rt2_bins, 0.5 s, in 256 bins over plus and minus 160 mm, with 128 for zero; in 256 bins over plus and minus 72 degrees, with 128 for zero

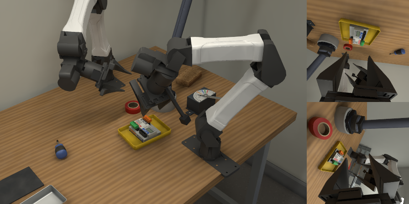R 146 -29 150, -67 63 -39, -53 -3 85, 60. L 166 141 132, -3 -59 -80, 100 -6 1, 60. Camera 747 864 812, -52 -64 -57, -78 63 0

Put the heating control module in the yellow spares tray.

1 128 128 128 128 128 128 50 128 128 128 128 128 128 52
